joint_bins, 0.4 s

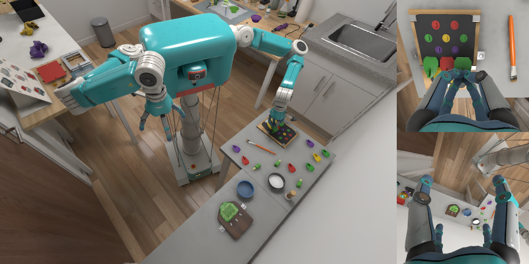R joints 91 60 -49 102 109 -115 -23, 410 -232 438, 0 0 -100, 0 100 0, 126, tips 0 -73 123, 72 0 123, 0 72 123, -72 0 123. L joints 29 72 -47 118 -120 77 25, 382 377 75, 14 4 -99, 90 -42 11, 2, tips 0 6 123, 6 0 123, 0 -9 124, -9 0 124. Torso joints 559. Base. Camera 816 -267 965, -51 21 -83, 37 93 1

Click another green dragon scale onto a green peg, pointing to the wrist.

128 128 128 128 128 128 128 255 128 128 128 128 128 128 128 128 128 128 128 128 125 125 125 127 122 125 130 0 128 128 128 128 128 128 128 128 128 128 128 128 128 128 128 128
